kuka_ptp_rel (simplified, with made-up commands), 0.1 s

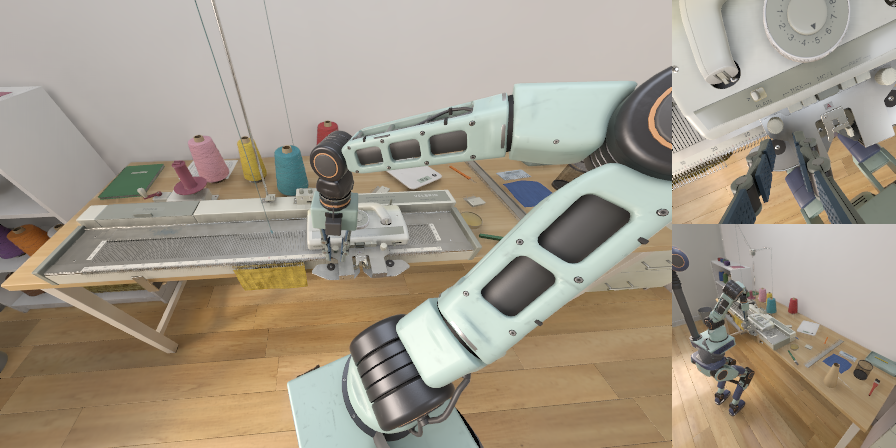R joints 90 41 108 135 -43 67 -111, 322 -22 48, 0 -1 -100, -44 -90 1, 26. Torso joints 248. Base. Camera -5 106 525, 64 -25 -72, -36 -93 0

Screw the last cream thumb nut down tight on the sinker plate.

PTP_REL {A1 -0.12, A2 0.02, A3 -0.20, A4 -0.16, A5 -0.06, A6 0.04, A7 -0.11}
